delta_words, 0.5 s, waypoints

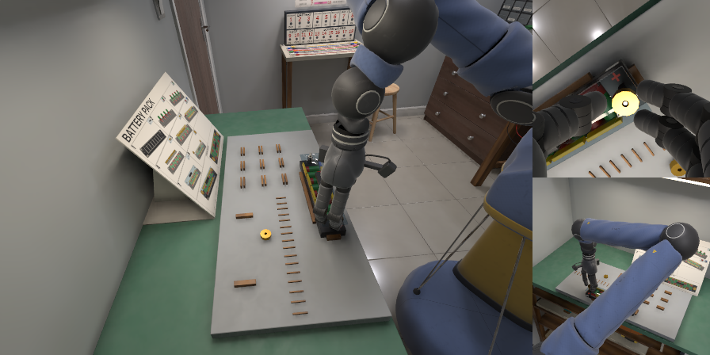R 132 420 380, 0 100 0, -54 0 -84, 26, tips 0 -25 177, 15 23 178, -15 23 178. Base. Camera 1332, -3 64 77, 100 5 0

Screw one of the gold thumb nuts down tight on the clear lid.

R left 4 down 1 ccw 55 close 1t500499500i500500500m500500500 B500500500
